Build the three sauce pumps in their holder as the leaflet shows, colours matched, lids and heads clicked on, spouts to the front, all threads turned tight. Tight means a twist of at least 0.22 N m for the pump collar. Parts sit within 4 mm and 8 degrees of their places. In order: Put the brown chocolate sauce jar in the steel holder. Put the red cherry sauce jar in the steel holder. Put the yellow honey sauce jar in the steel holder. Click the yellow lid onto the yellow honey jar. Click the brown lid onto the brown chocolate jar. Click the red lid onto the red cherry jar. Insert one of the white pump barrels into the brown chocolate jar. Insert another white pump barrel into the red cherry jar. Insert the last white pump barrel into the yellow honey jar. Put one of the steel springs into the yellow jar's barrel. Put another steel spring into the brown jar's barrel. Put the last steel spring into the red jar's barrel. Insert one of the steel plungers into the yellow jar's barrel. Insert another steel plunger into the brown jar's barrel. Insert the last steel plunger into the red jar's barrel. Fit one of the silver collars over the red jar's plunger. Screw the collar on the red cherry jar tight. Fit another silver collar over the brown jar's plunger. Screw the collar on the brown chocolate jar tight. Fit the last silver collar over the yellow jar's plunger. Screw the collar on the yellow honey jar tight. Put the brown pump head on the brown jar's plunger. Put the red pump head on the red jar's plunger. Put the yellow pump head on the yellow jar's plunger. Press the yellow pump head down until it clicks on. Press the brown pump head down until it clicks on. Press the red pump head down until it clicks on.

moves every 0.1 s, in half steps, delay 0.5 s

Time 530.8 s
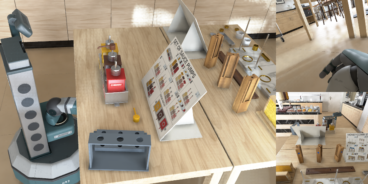C540 R564904556573550546554500416027t515518624i515576625m506544575e481796558

R520540514
R510524505
R503510500500500500500
hold
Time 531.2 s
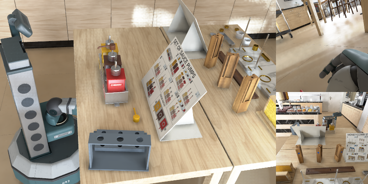C540 R577910566570550551559500419027t515518624i515576625m506544575e483806564

hold
hold
R511516504
R521532509500498500500
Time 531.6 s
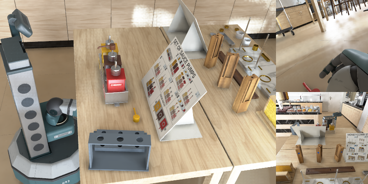C540 R581917569569550553561500421027t515518624i515576625m506544575e482817566

R523544512
R522542510500498500500
R516540507
R510534505
R504520502
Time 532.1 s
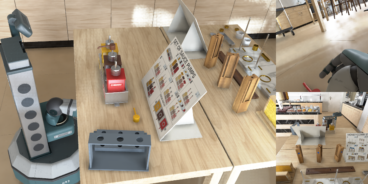C540 R582919570569550553561500421027t515518624i515576625m506544575e482819566

hold
hold
Rt501507500i500494500
R500500500t500513500i500488500
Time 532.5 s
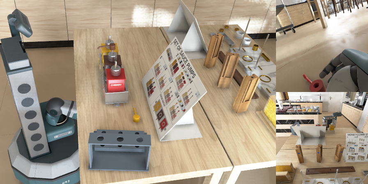C540 R586927572568550554562500421027t515518624i515576625m506544575e479832568

Rt500512500i500488500
Rt500503499i500497499m500500499
Rt501506498i501493498m500500498
Rt501512496i502488496m500500497
Rt501514496i502486496m500500497
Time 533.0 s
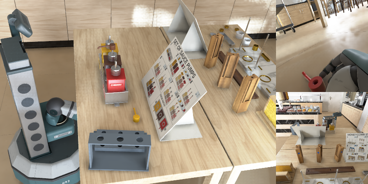C540 R587929572568550554562500422025t515519624i515575625m506544575e478836568

Rt501514497i502486496m500500497
Rm500500497
Rt501509498i501491498m500500497
Rt500505499i500495499m500500497
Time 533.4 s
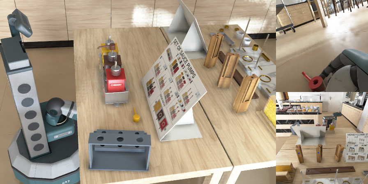C540 R587929572568550554562500422014t515526624i515567625m506544574e478836568

R500498500m500500497
R500490500m500500497
R500478500m500500497
R497470497
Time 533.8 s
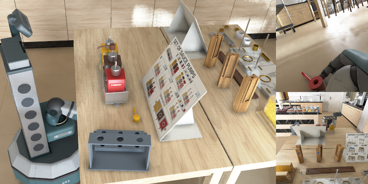C540 R587929572568550554562500422012t515528624i516567625m506544569e478836568

R493464495
R487456490
R484444487500502500500
R484448487t501506499i501493499m500501499
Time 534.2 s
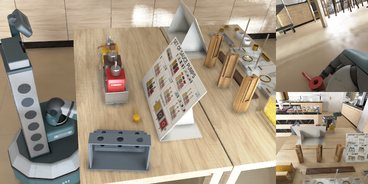C540 R587928572568550554562500422013t515527624i515567625m506544565e478835568

R487460490500502500500t501508498i501492498
R490478495t501510498i501490498
Rt501507498i501493498
Rt501505499i501495499
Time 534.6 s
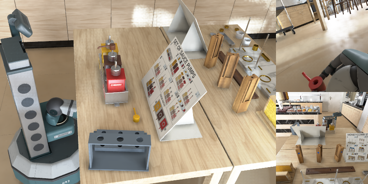C540 R585919570568550553561500421013t515527624i515567625m506544564e481825567

hold
hold
hold
Rt500507499i500493499 B499500503
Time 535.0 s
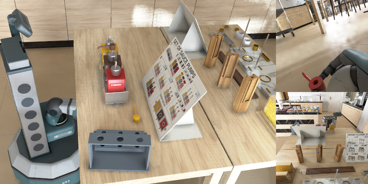C540 R582912568569550552560500420013t515527624i515567625m506545563e483813566

B495500510
B489500521
B483500533
R501498502 B477499544
R500498503 B472499554
B468498562
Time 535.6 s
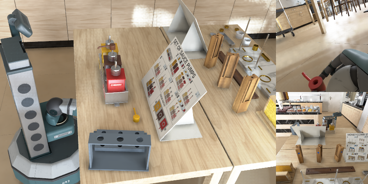C540 R582912569569550553561500420014t515527624i515567625m506545563e482813566

B464498569
R500500503 B461497575
R500500500500500500500 B459497579
R500500503 B458497582
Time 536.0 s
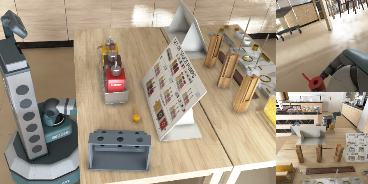C540 R576912583564550558567500426014t515527624i515567626m506545563e477813572

R500500500 B458497582
B458497581
B460497579
B462497574
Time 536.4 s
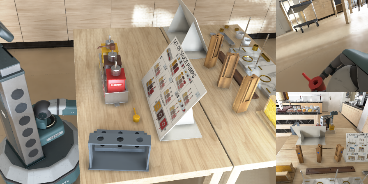C540 R556912612551550570580500441014t515527624i515567626m506545563e461813581

B465497568
B469498559
R500500500 B474498550
R502500499 B479499540
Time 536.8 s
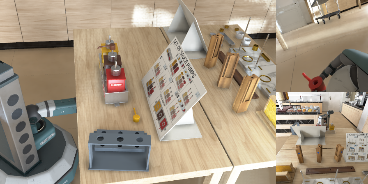C540 R526912642533550580592500461014t515527624i515567626m506545563e441813589

B484499530
R502500499 B490499518
R500500500 B496499509
R502500499
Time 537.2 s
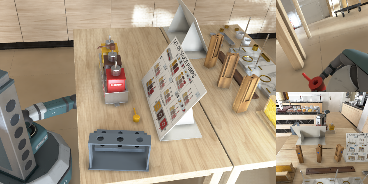C540 R493912661515550585598500482014t515527624i515567626m506545563e419813592

R502500499
hold
hold
R493490485493498495500t500507498i502491497 B500500500
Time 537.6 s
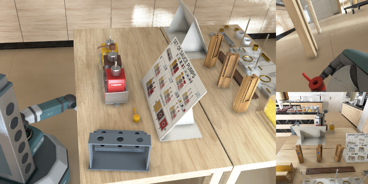C540 R481912666509550586599500489014t515527624i515567626m506545563e414813591

R484480472485494492500t500508498i502490497
R471466462478490487500t500510498i502489498
R457462461474486485500t501513497i502488497
R443458464471482485500t501515496i502486496
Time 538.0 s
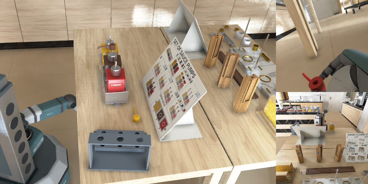C540 R481912666509550586599500489014t515527624i515567626m506545563e414813591

R434460472471480485500t502517495i502484495
R429460478471478485500t502519495i502482495
R428460480471478485500t502521494i502481494
R426458481473476486500i503479493
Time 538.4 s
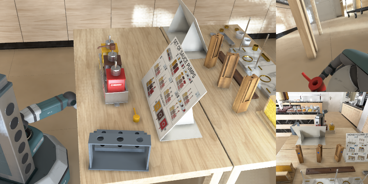C540 R478909660509557582600494493014t514527624i515566625m506545563e415805591

R426458481473476486500
R426458481473476486500
R428460482473474486500
R428460482474474488500
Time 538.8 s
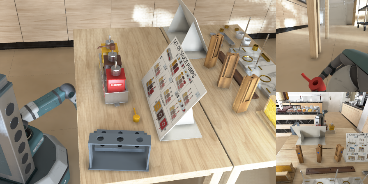C540 R465901653507571570598483508012t514528624i516566625m506545563e412788590

R428460482474474488500t503521494
R429460484476474487500
R429462484477472488500
R429462484477472488500
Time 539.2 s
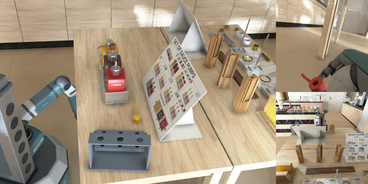C540 R451893648504583556593476528012t514528624i516566626m506545563e406773590

R432462484477472488500
R432462484478470487500
R432464484478470487500
R432466484480470488500t504521493
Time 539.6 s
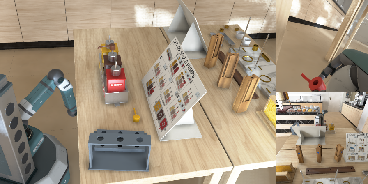C540 R437885643504591541584474549012t514528624i516566626m506545563e398760587

R435466484481470487500
R435466484483470489500
R436466486484470487500
R437468485484470487500
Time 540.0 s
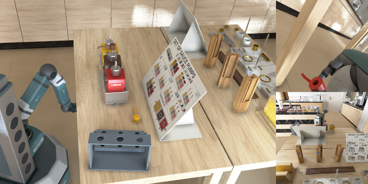C540 R424877638506596527569476568012t514529624i516566626m506545563e389749584

R442472486485470489500
R450478490488476492500
R464484494492482494500
R479490497496490495500t502514496i501485495
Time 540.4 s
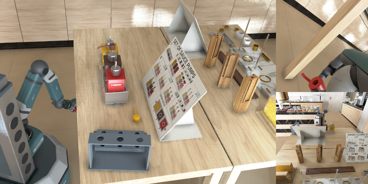C540 R411870634511598516551481584012t515529624i516566626m506545563e380740578

R492496499499496498500t502509498i500491498m500501499
hold
hold
Ri502490497
